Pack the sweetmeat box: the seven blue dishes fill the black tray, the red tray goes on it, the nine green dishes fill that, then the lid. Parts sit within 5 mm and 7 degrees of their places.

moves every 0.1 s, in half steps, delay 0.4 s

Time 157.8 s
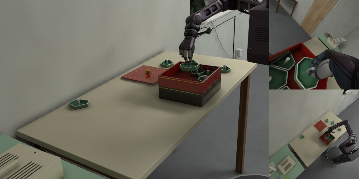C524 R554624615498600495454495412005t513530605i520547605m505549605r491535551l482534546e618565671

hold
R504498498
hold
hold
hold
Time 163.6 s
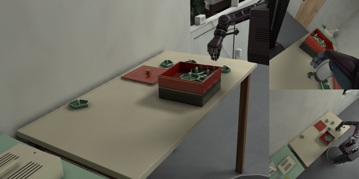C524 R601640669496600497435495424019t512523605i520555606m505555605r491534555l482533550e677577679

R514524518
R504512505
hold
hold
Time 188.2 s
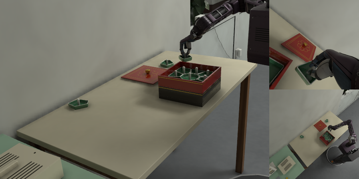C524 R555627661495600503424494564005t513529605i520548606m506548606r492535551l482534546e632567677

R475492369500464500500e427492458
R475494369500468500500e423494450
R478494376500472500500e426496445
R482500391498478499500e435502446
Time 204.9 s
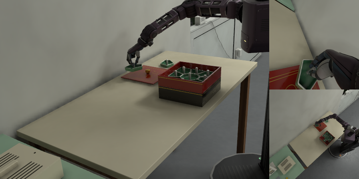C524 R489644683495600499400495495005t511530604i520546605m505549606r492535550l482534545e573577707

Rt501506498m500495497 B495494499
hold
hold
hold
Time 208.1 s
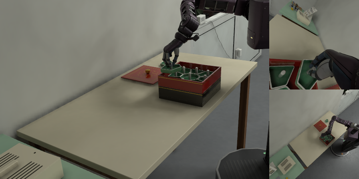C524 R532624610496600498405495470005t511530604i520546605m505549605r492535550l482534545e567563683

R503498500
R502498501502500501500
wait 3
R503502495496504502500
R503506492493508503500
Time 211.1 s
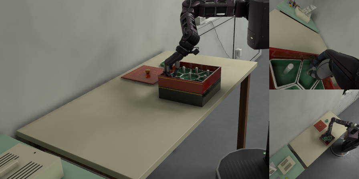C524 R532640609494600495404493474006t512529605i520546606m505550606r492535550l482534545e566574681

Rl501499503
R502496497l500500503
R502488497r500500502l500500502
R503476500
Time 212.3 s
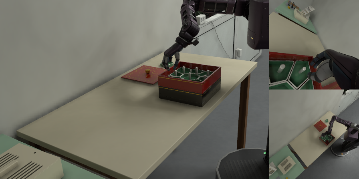C524 R532629618494600495404493474019t513524605i520555606m505555605r492534555l482533550e569566691

R505518627e572508598
R507520625501500498500
R507524628
R505524627503500500500
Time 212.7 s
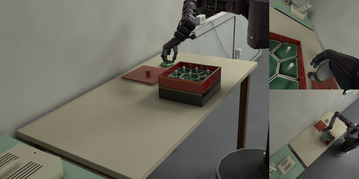C524 R533630645494600496404493474019t513524605i520555606m505555605r492534555l482533550e580566714

R506526629
R505526627503500500500
R505526627
R505526627e566526532
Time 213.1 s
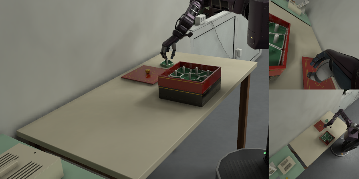C524 R534635673494600496404493474019t513524605i520555606m505555605r492534555l482533550e597570731

R507526625503500500500e557524523
R506528619e543522519
R504530601503500500500
R504532577
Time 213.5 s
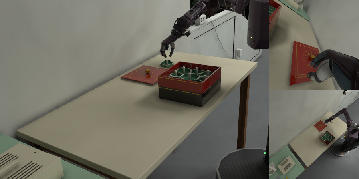C524 R535641700494600497404494474019t513524605i520555606m505555605r492534555l482533550e613574740

R502526546
R500520520
R501512506
hold
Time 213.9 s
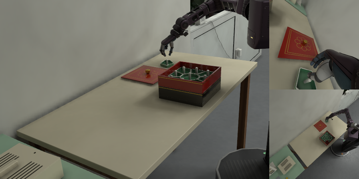C524 R536647723495600498404495474019t513524605i520555606m505555605r492534555l482533550e619578743

hold
hold
hold
hold
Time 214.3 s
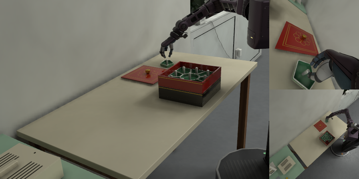C524 R536651726495600498404495474019t513524605i520555606m505555605r492534555l482533550e619579743

R499498494
hold
R501498496
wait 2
R501512498
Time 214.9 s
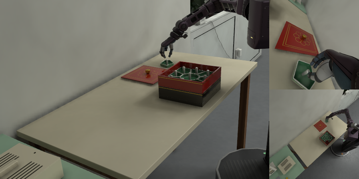C524 R536650725495600498404495474019t513524605i520555606m505555605r492534555l482533550e619578742

R501524498
R501528498
R501526498
R501520498
R501510498
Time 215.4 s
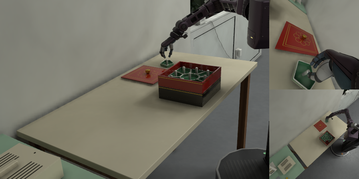C524 R536652725495600498404495474019t513524605i520555606m505555605r492534555l482533550e618579742

R502504497
hold
hold
hold
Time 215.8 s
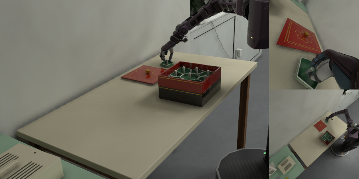C524 R536657726495600498404495474019t513524605i520555606m505555605r492534555l482533550e616581742

Rt500505500i500494500m500495500
hold
Rt500505500i500494500m500494500
Rt500505500i500494500m500494500
Rt500505500i500494500m500494500
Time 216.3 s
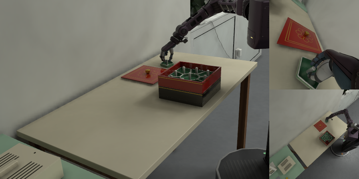C524 R536658725495600498404495474017t513525605i520554606m505554606r492534555l482533550e616581742

Rt500500499i500494499m500499499
Rt500505498i499497499m500497498
R501500498t501507498r500500498l500500498
R501492498t501507498i499500499
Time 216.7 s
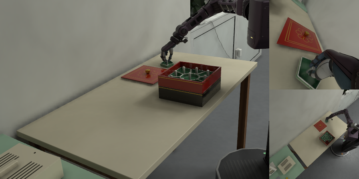C524 R536658725495600498404495474006t513529605i521547606m505549606r492534555l482533550e616581742

R500482497r500500497
R501468491i499498499l501501498
R504452483t500505499r500501498
R507442466
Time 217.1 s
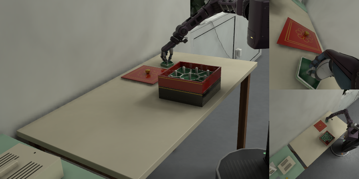C524 R536657726495600498404495474005t513529605i520546606m505548606r492534554l482533548e616581742

R509440443500496500500
R512444418500494500500
R516448398500492500500t500506498r500500499l500500499
R519452388500492500500e485484494
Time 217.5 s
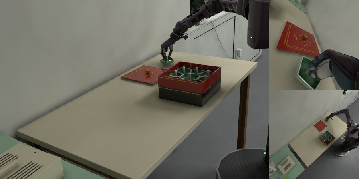C524 R536648722495600499404495474005t513530605i520547606m505549606r492535551l482534547e620578743

R520454382500490500500e473480490
R520456382500490500500
R520454379498492499500
R520458382498492499500
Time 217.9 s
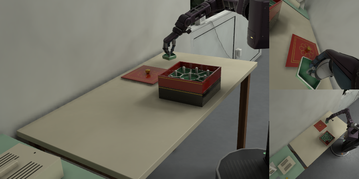C524 R539637702495600499405494469005t513530605i520547606m505549606r492535551l482534546e619575743

R520464382500492500500
R522470380500490500500e423474453
R522478380500490500500
R522484376498490499500
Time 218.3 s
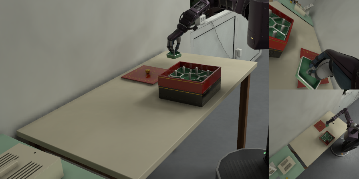C524 R544628678495600498407494463005t513530604i520547606m505549606r492534550l482534546e609572738

R522490373498492499500
R521492375500492500500e416486408
R522494376500492500500e423486398
R523492374500490500500e432490392
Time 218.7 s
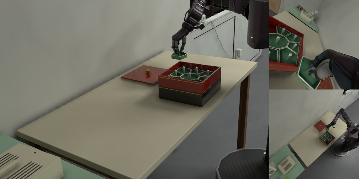C524 R548623652495600498410495457005t513530604i520547606m505549606r492534550l482534546e592567727

R522492376500490500500e443494388
R523494379499492502500e454494386
R523494379499492502500e463500383
R522500390500492500500t499505498i500497499m500496498e475502394
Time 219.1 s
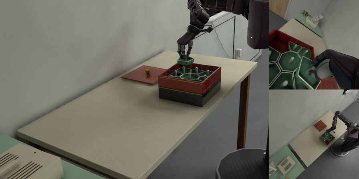C524 R553622625496600498413495451005t513530604i520547606m505549606r492534550l482534546e575565704

R517506411498494499500e486504416
R513510438497496500500e492512443
R507512466499498502500e495514469
R503510485e498508486
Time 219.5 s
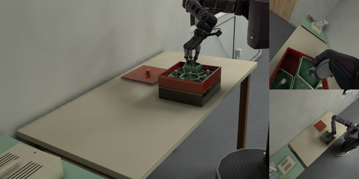C524 R557621601496600498416495446005t513530604i520547606m505549606r492534550l482534546e567564680

hold
hold
hold
hold
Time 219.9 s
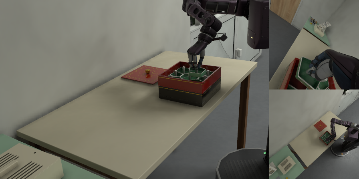C524 R559624591496600497417495445005t512529604i520546605m505548605r492534550l482534546e566566671

hold
R503500500
hold
R503500500
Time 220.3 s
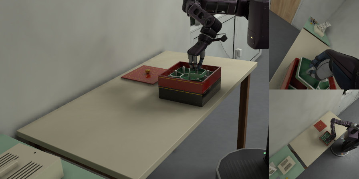C524 R559624592496600497417495445005t512529604i520546605m505548605r492534550l482534546e566566671

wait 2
R503502500500498503500
R504506498501498506500
R504516498
R501528498
R501536498
R501538498
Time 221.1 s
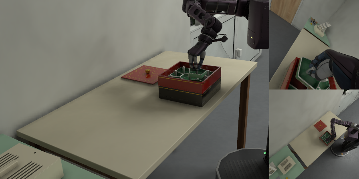C524 R559625592494600497417493444005t512529604i520546605m505548605r492534550l482534546e565567671

R501532498
R503528500
R503524500499500502500t501506499
R503524500
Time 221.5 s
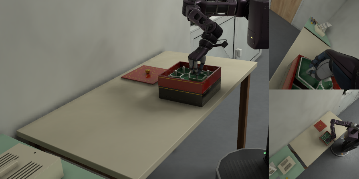C524 R559632591493600497418493444005t512529604i520546605m505548605r492534550l482534546e565572670

R500518500e500510497
R501512498e499502494
R501508498
hold
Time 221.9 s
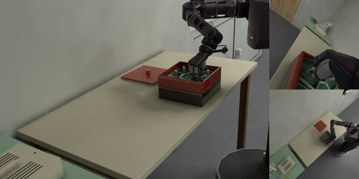C524 R559637592493600497418492444005t513529605i520546605m505548605r492534550l482534546e565577670

hold
hold
Rt500503499i500499499m500498499
Rt500499500i500499500m500499500
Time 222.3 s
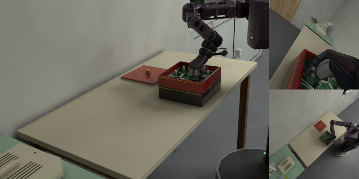C524 R559640592493600497418492444005t513529605i521547605m505549606r492534550l482534546e565577669

Rt500498500i500502500m500502500
Rt500496500i500504500m500504500
Rt500493500i500509500m500507500r500500501l500500501
Rt500496500i499508500r500499502l500499502
Ri499505500m500503500r500499503l500499503
Ri500501500l500499503
R501494498r500500502
R501482498r500500502
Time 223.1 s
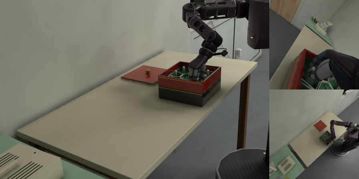C524 R559640592493600497418492444017t513524605i521553605m505554606r492534551l482534546e565577669

R501464498
R503446500
R503444500
R501456498
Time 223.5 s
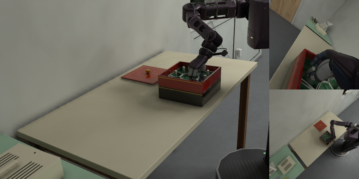C524 R559639591493600497418492444019t513523605i520555605m505556606r492533554l482532549e565576669

R501472498l500500501
hold
R501496498
hold
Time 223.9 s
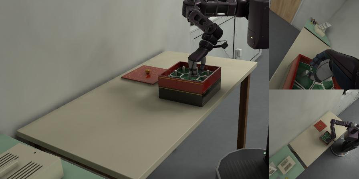C524 R559628592493600497418492444019t513523605i520555605m505556606r492533555l482532549e565570671

R501500498
R497502508t500489500i499511500m500511500e501490508
R489502522t500488500i499512500m500512500e503490524
R476502544501502498500
R461504573
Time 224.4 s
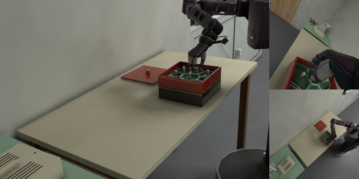C524 R559626592493600497418492444019t513523605i520555605m505556606r492533555l482532550e565568671

R448508593501502498500
R439510609501504498500
R436510617502504497500e537496607
R436508617e542494596
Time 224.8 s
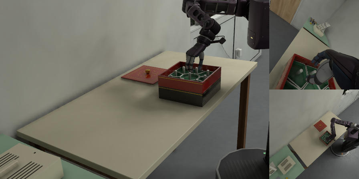C524 R555626598493600497417493445042t513512605i520567606m505567606r492533555l482532550e566567681

R436510614501502498500e544496586
R435514616500504497500e544502573
R435520616502504497500e540504561
R436526614502504497500e536508550
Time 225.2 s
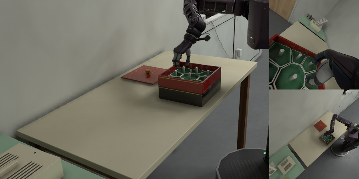C524 R542628622495600498416495446043t513511605i519567606m505568606r492533555l482532550e573568703

R438532611e528512537
R437538612501504498500e522516528
R438540611e511520515
R439540609503502500500
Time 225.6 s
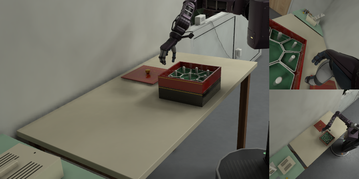C524 R528632647497600499415497448043t513511605i519567606m505568606r492533555l482532550e582569716

R445540598503502500500
R456542579501502498500
R472538553
R485528528
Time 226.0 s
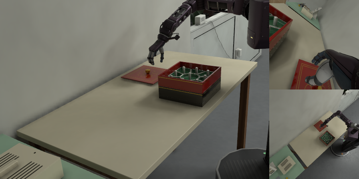C524 R514641671499600499413499450043t513511605i519567606m505568606r492533555l482532550e585573720

R495516511
R500506500502502501500
hold
hold
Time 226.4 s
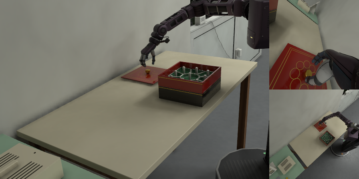C524 R505649687500600499413500451043t513511605i519567606m505568606r492533555l482532550e584582719

R501498498
R501508498
R501524498
R501534498
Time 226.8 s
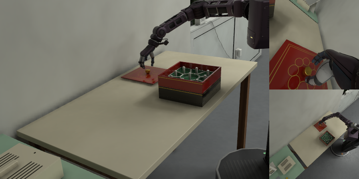C524 R505651688500600500412500452043t513511605i519567606m505568606r492533555l482532550e583583719

R501538498
R504534498
R501520498502500501500
R501506498
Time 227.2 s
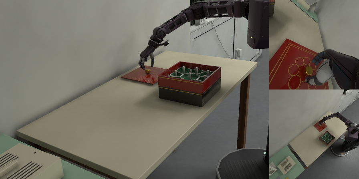C524 R505654688500600500412500452043t513511605i519567606m505568606r492533555l482532550e583586718

hold
hold
hold
Rt500506500i500495500m500494500
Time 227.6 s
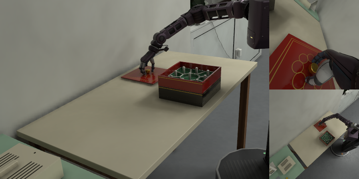C524 R505660688500600500413500451043t513511605i519567606m505567606r492533555l482532550e583589717

hold
Rt500506500i500495500m500494500
Rt500505500i500494500m500494500
Rt500505500i500494500m500494500
Rt500505500i500494500m500494500
